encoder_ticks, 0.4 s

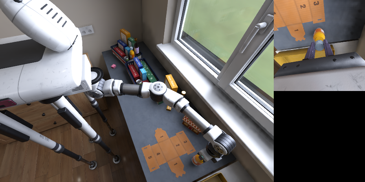R joints 19 93 95 51 84 88 11, 728 -476 145, 0 -1 -100, 99 17 -1, 28. Torso joints 638. Base. Camera 382 -534 921, 11 61 -78, 97 -25 -6
2259,3109,3126,2632,3004,3046,2171,28,638,0,0,2048

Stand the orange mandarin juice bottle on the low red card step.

2093,3156,3100,2903,2982,3058,2045,20,638,0,0,2048
